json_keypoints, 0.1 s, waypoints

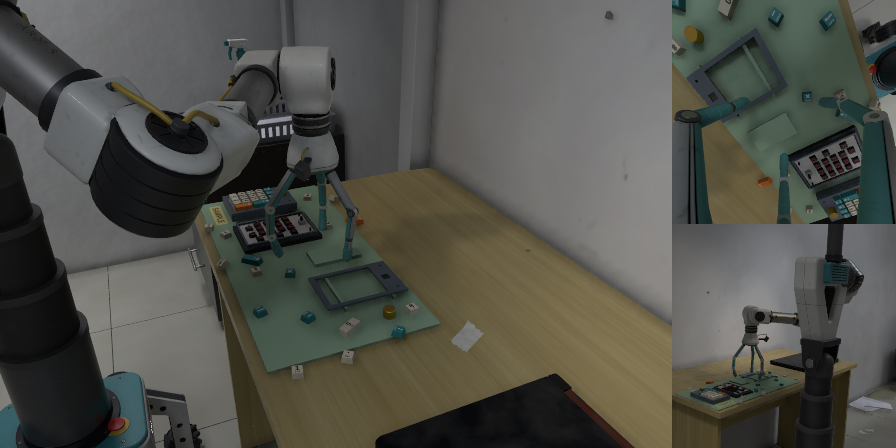R 490 -179 54, 0 1 -100, -50 87 0, 118, tips 0 -65 200, 57 33 199, -56 33 200. Base. Camera 222 -960 528, 32 82 -47, 93 -37 -2
{"arm": {"points": [489.3, -179.5, 173.6, 524.3, -238.2, 53.3, 455.2, -119.1, 54.0], "thumb": [0.0, -65.2, 199.6], "index": [56.6, 32.9, 199.3], "middle": [-56.2, 32.6, 199.8]}, "base": [0.0, 0.0, 0.000]}

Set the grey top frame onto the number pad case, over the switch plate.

{"arm": {"points": [494.1, -198.5, 173.4, 530.4, -258.3, 53.9, 459.4, -139.8, 52.9], "thumb": [0.0, -64.8, 199.8], "index": [56.5, 32.9, 199.5], "middle": [-55.6, 32.3, 199.7]}, "base": [0.0, -0.7, 0.000]}
